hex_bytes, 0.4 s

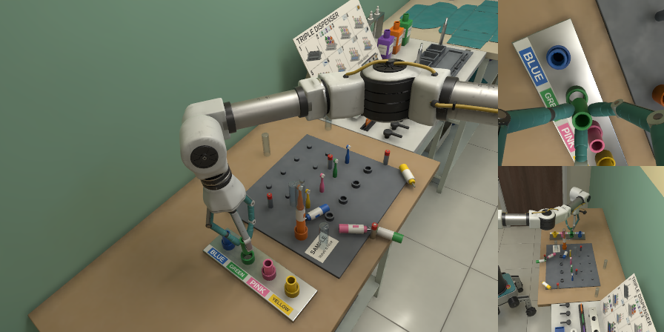R -89 676 490, 13 99 0, 99 -13 -8, 17, tips 0 -15 199, 13 8 199, -13 8 199. Base. Camera 1610, -8 67 74, 99 11 0

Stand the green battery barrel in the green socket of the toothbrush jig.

7FB7FC82C8177F87FBFC58008008007F57F3800800800800800800800
